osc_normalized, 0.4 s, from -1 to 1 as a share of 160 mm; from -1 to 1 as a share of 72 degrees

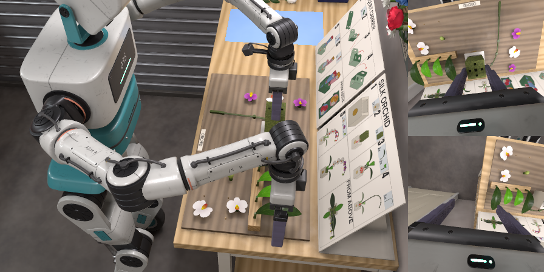R 576 -318 219, 0 0 -100, 0 100 0, 128. L 551 52 187, 1 1 -100, -1 100 1, 56. Base. Camera 549 -896 1149, -15 64 -75, 99 16 -6

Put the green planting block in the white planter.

[0.000, 0.000, 0.000, 0.000, 0.000, 0.000, -1.00, 0.000, -0.017, -0.080, -0.004, 0.009, -0.004, 0.28, 0.000, 0.000, 0.000]
